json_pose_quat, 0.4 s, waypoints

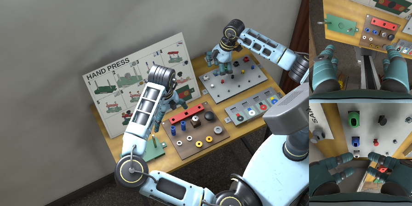R 587 -227 49, 8 37 -93, -97 22 1, 27, tips 19 -22 109, 19 22 109, -19 22 109, -19 -22 109. L 466 120 244, 0 0 -100, 0 -100 0, 112, tips 19 66 131, 19 -66 131, -19 -66 131, -19 66 131. Base. Camera -139 514 1458, 47 -27 -84, -64 -77 -11
{"right": {"position": [0.587, -0.227, 0.049], "rotation": [0.147, -0.611, 0.769, 0.121], "gripper": 0.027, "thumb": [0.019, -0.022, 0.109], "index": [0.019, 0.022, 0.109], "middle": [-0.019, 0.022, 0.109], "ring": [-0.019, -0.022, 0.109]}, "left": {"position": [0.466, 0.120, 0.244], "rotation": [0.000, -1.000, -0.001, 0.000], "gripper": 0.112, "thumb": [0.019, 0.066, 0.131], "index": [0.019, -0.066, 0.131], "middle": [-0.019, -0.066, 0.131], "ring": [-0.019, 0.066, 0.131]}, "base": [0.000, 0.000, 0.000]}

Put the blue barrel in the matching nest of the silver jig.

{"right": {"position": [0.600, -0.222, 0.036], "rotation": [0.149, -0.607, 0.772, 0.118], "thumb": [0.019, -0.021, 0.109], "index": [0.019, 0.023, 0.109], "middle": [-0.019, 0.023, 0.109], "ring": [-0.019, -0.023, 0.109]}}
